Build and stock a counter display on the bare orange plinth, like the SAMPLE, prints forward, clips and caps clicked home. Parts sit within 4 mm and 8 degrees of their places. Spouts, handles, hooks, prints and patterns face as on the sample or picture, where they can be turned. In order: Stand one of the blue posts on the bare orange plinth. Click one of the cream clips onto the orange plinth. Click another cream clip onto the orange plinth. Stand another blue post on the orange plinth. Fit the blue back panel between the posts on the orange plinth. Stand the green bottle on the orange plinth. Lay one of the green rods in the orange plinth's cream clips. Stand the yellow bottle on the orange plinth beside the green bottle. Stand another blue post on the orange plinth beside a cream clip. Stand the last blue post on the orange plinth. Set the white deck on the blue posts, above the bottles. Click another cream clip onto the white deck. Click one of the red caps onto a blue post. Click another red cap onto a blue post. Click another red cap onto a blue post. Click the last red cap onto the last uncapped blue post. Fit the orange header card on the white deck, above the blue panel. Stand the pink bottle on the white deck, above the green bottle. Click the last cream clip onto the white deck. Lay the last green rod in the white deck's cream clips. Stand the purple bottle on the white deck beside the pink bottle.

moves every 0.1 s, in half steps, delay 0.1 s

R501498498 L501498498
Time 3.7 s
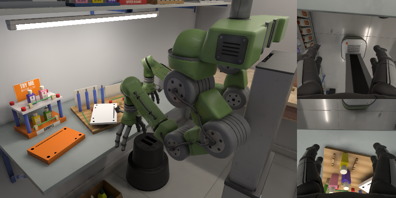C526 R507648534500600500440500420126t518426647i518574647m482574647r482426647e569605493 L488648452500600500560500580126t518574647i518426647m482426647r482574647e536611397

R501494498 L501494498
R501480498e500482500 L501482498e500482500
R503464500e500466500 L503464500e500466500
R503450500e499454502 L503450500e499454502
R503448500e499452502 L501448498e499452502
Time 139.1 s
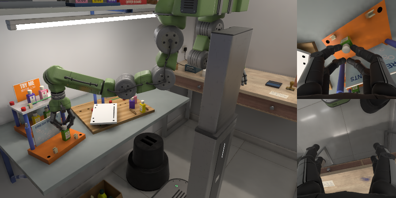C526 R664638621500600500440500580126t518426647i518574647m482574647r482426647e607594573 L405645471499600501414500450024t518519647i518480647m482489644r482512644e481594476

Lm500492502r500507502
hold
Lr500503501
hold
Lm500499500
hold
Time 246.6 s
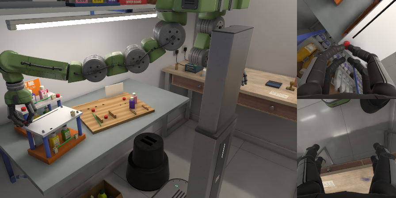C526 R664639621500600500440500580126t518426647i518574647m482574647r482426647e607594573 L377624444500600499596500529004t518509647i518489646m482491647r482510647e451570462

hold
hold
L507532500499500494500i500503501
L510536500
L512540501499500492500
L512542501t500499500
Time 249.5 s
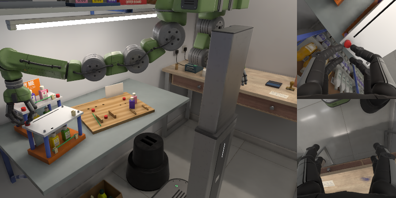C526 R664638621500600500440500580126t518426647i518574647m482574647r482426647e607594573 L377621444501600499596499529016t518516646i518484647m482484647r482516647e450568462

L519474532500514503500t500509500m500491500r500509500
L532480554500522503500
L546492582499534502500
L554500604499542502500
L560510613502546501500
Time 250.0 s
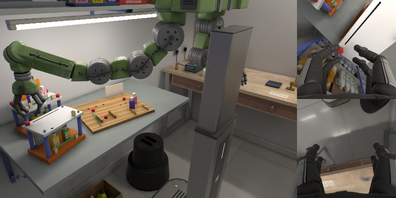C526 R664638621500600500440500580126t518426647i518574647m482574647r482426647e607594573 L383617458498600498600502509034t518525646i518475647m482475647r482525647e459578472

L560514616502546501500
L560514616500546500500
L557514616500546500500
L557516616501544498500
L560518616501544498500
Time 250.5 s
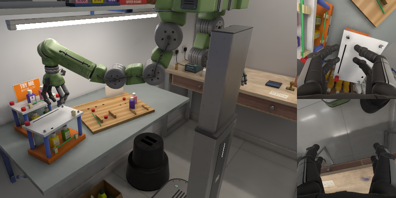C526 R664638621500600500440500580126t518426647i518574647m482574647r482426647e607594573 L398620489496600499594504467034t518525646i518475647m482475647r482525647e474586485

L561518614501546498500
L563520613501546498500
L564522611501546498500
L563524608501548498500
L567526606500550500500
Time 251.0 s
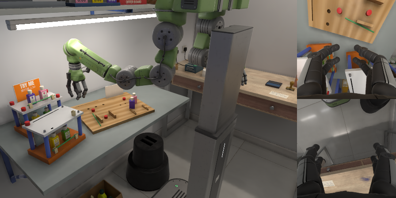C526 R664638622500600500440500580126t518426647i518574647m482574647r482426647e607594573 L415626520496600500573503432034t518525646i518475647m482475647r482525647e485592496

L569528605500550500500
L571530602501552498500
L571530602501552498500
L572534600500552497500
L572534600500554497500
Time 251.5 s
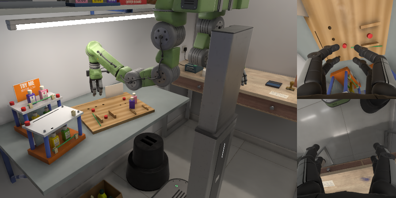C526 R664638622500600500440500580126t518426647i518574647m482574647r482426647e607594573 L433634548497600501533502406034t518525646i518475647m482475647r482525647e494597505

L573534598500554500500
L575536597500554500500
L573538596500552497500
L568540592500550497500
L559542578501542498500
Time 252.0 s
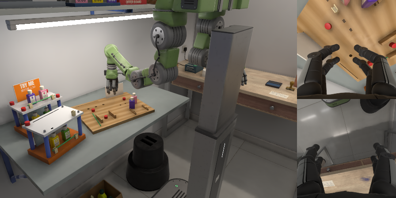C526 R664638622500600500440500580126t518426647i518574647m482574647r482426647e607594573 L453644575499600500484499401034t518525646i518475647m482475647r482525647e499599517

L544544558501532498500
L526542532501520498500
L510534513
L502520501503502500500
L500506497
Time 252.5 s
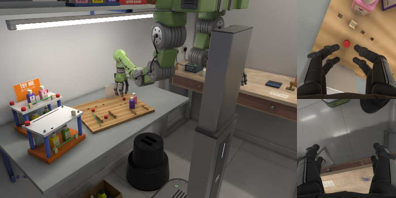C526 R664638622500600500440500580126t518426647i518574647m482574647r482426647e607594573 L461655587500600499464499407034t518525646i518475647m482475647r482525647e500600521

hold
Le500464500
hold
hold
L498498496
L496498495
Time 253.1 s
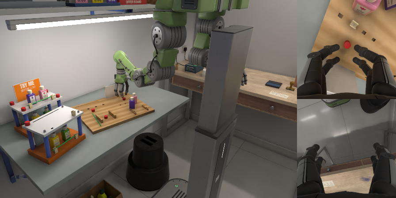C526 R664638622500600500440500580126t518426647i518574647m482574647r482426647e607594573 L461655587500600500464500407034t518525646i518475647m482475647r482525647e501600521

hold
hold
hold
L501510496t500499500i500503499m500503499r500497499
L501522496t500494498i500510497m500509497r500490497
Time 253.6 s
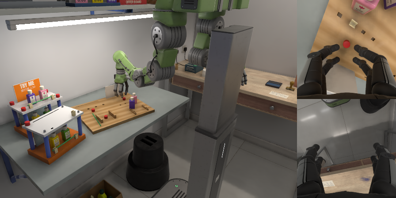C526 R664638622500600500440500580126t518426647i518574647m482574647r482426647e607594573 L461655587500600500464500407034t518525646i518475647m482475647r482525647e501601521

L501526496t500499500i500503499m500503499r500497499
L501524498t500494499i500508498m500508498r500492498
L501516498t500501501i500496501m500497501r500504501
Lm500497502
Li500495502
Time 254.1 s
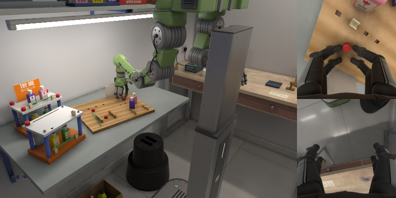C526 R664638622500600500440500580126t518426647i518574647m482574647r482426647e607594573 L461661587500600500464500407024t518521646i518481645m482481645r482519645e501602521

Lm500498501
Lt500498500i500502500m500503500r500498500
Lt500492500i500508500m500506500r500492501
Lt500490501i500505500r500490501
Lt500496500i500505500m500505500r500496500
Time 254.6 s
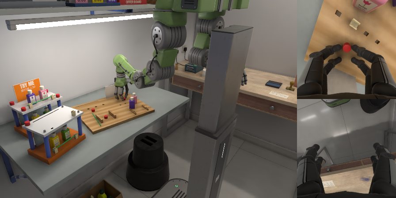C526 R664638622500600500440500580126t518426647i518574647m482574647r482426647e607594573 L461661587500600500464500407018t518516647i518482647m482482647r482517647e501602520

Li500501500m500506500r500495500
Lt500495498i500508498m500506498r500494498
Lt500488495i500517493m500514493r500485493
Lt500481492i500525488m500521489r500477488
Li500526487m500519490
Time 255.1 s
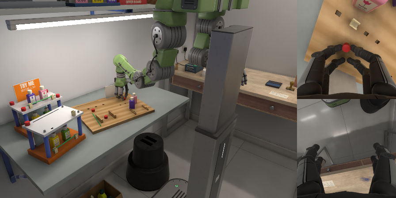C526 R664638622500600500440500580126t518426647i518574647m482574647r482426647e607594573 L461661587500600500464500407015t518515646i518484646m482493643r482505643e501602520

Lt500482492i500525488m500515493
Lr500486493
Li500525489m500514494
Li500524489
L500494497
L498480493t500484493i500523490m500512494r500487494
L494462488500502500500r500488494
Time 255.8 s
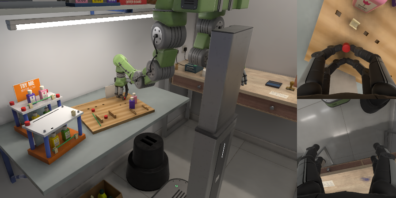C526 R664638622500600500440500580126t518426647i518574647m482574647r482426647e607594573 L461659586500600500464500407014t518514646i518484646m482494643r482505643e501602520

L482450471500508500500i500522490m500511494
L469446449500512500500t500485493
L456448419500518500500
L445450398500522500500t500485494i500521491m500510495r500489495
L441454385500524500500m500511495
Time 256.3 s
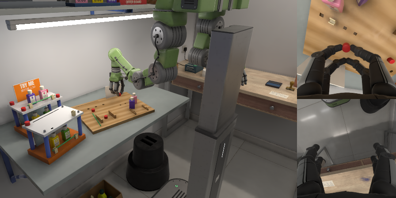C526 R664638622500600500440500580126t518426647i518574647m482574647r482426647e607594573 L452646571500600501452501412014t518514646i518484646m482494643r482505643e499600512

L444456379497524500500i500522491
L446460376497522500500
L448462377497522500500
L449464376497524500500t500486494i500520491m500510495r500490495
L447462374497524500500
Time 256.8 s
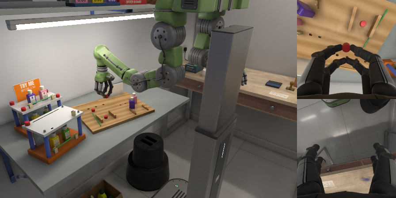C526 R664638622500600500440500580126t518426647i518574647m482574647r482426647e607594573 L437635539499600501435500424014t518514646i518484646m482494643r482505643e499596498

L447460374498522499500t500487494i500519492m500509496r500491495
L452460375498522499500m500508496
L457460372497522500500
L460460371497520500500r500491496
L466460373497516500500
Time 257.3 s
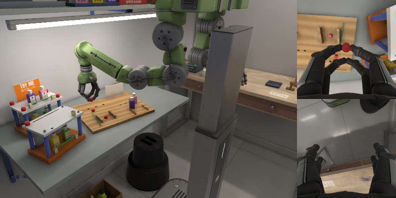C526 R664638621500600500440500580126t518426647i518574647m482574647r482426647e607594573 L425625506500600501421500439014t518514646i518484646m482494643r482505643e496586487

L472464378497514500500t500486494i500521491m500510495r500490495
L479474399498512499500
L484488422498508499500
L489506454499504502500
L496520479499502502500
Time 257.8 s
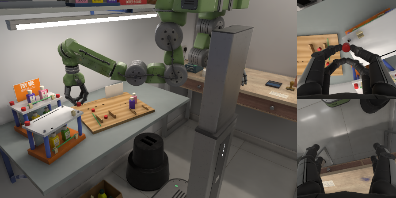C526 R664638621500600500440500580126t518426647i518574647m482574647r482426647e607594573 L419620483500600501416501446014t518514646i518484646m482494643r482505643e493581481

L500516493
hold
hold
L501500498
hold
L500506497498500499500
